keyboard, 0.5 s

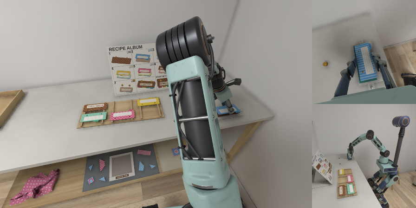R 391 530 557, 56 82 13, 23 0 -97, 55. Base. Camera 579, 0 68 74, 100 0 0

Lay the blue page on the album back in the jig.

> d1 f5 x6
